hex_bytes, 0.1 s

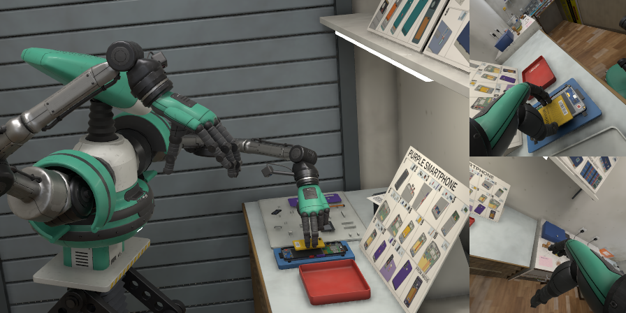R -87 350 1200, 0 100 0, 97 0 -25, 96, tips 15 -12 123, 21 106 124, 4 106 125, -13 107 122, -28 104 102. L 127 751 1829, 0 100 0, -8 0 100, 42, tips 15 -19 124, 23 -75 125, 6 -77 125, -10 -43 56, -22 -41 51. Base. Camera 1650, -2 27 96, 100 9 0

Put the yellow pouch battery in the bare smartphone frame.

80080080080080080000080080080080080080080080080080080080080080080080F7F3801800800800B62800800800800800800800800800800800800800800800800800800
